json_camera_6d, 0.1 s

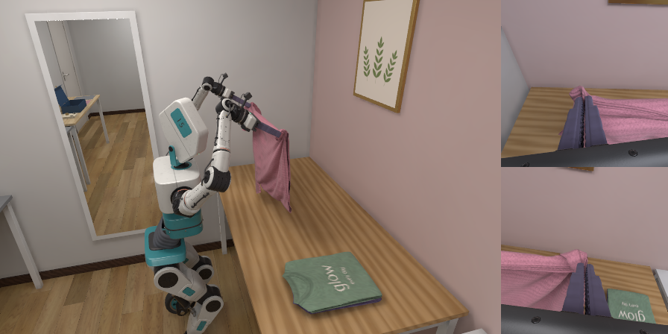R 115 -144 1375, 84 36 41, 25 42 -88, 4. L -15 -357 1836, 84 37 39, 31 26 -91, 4. Base. Camera 1050, -3 -90 -43
{"right": {"position": [0.115, -0.144, 1.375], "rotation": [0.483, -0.836, -0.262, 0.246, 0.416, -0.875], "gripper": 0.004}, "left": {"position": [-0.015, -0.357, 1.836], "rotation": [0.442, -0.891, -0.106, 0.309, 0.262, -0.914], "gripper": 0.004}, "base": [0.000, 0.000, 0.000]}

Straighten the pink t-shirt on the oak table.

{"right": {"position": [0.113, -0.163, 1.363], "rotation": [0.454, -0.847, -0.278, 0.237, 0.415, -0.878], "gripper": 0.001}, "left": {"position": [-0.020, -0.382, 1.835], "rotation": [0.405, -0.909, -0.096, 0.318, 0.238, -0.918], "gripper": 0.002}, "base": [0.000, 0.000, 0.000]}
